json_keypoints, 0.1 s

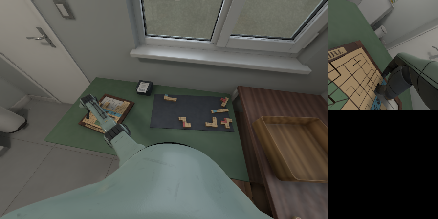R 550 658 37, 37 1 -93, 10 99 5, 14, tips 20 32 149, 21 76 150, 8 54 76, -13 52 67. Base. Camera 101 9 781, 57 7 -82, 13 -99 0
{"arm": {"points": [506.0, 657.4, 148.7, 548.5, 641.5, 36.3, 551.9, 675.1, 37.9], "thumb": [20.2, 32.1, 148.9], "index": [20.7, 76.3, 149.6], "middle": [8.5, 53.6, 76.0], "ring": [-13.3, 52.0, 67.2]}, "base": [0.0, 0.0, 0.000]}

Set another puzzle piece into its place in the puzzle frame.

{"arm": {"points": [506.2, 657.9, 147.5, 548.6, 642.1, 35.1, 551.9, 675.1, 36.6], "thumb": [20.5, 33.8, 148.6], "index": [20.7, 78.3, 149.6], "middle": [8.4, 52.9, 76.7], "ring": [-13.3, 52.1, 67.2]}}
